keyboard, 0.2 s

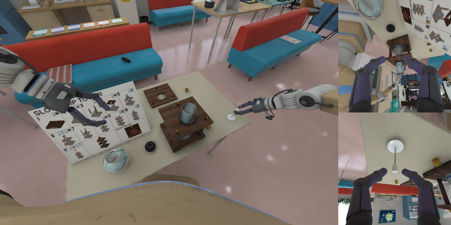R 399 540 412, -40 82 42, -73 0 -69, 33, tips 0 -26 146, 0 24 147. L -227 335 234, 57 82 6, -10 0 100, 40, tips 0 28 146, 0 -28 147. Base. Head 4 54. Camera 635, 0 81 58, 100 0 0

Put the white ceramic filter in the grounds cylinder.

R> a1 x1 thumb 0 2 -1 index 0 -3 0
